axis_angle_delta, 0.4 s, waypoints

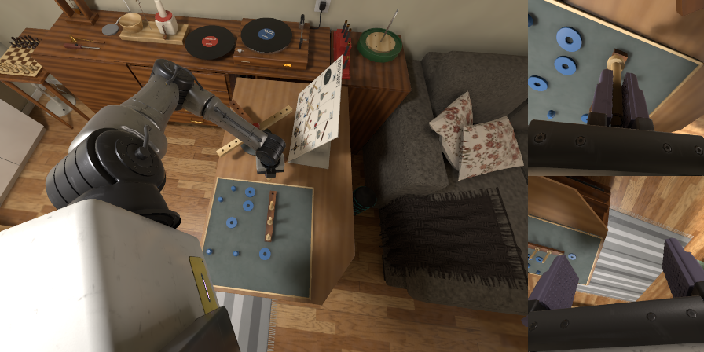R 546 -252 513, 0 0 -100, 0 -100 0, 94. L 334 337 163, 0 0 -100, 94 -34 0, 11. Base. Head 66 68. Camera 183 52 907, 16 35 -92, 91 -41 0

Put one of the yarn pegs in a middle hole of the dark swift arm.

right position: 0.0 0.0 0.0
left position: 0.5 13.5 4.3; rotation: 0.09 0.03 1.00 3.3; gripper: 0.0
base: 0.0 0.0 0.0
head: -0.1 0.0
